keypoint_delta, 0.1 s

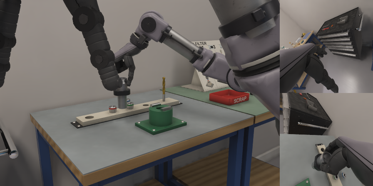R -67 168 860, 0 100 1, -97 -1 26, 32, tips 15 23 124, 23 71 125, 5 69 125, -12 43 56, -28 39 51. L -85 39 229, 0 100 0, 99 0 -11, 96, tips 15 12 123, 26 -105 124, 5 -106 125, -16 -106 122, -40 -102 103. Base. Camera 330, -1 23 97, 100 2 0

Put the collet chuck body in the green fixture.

R561475503488500510515500487t503530490i499483496m500485495r500500500l500500500 L500500501499500499499500499 B500500500
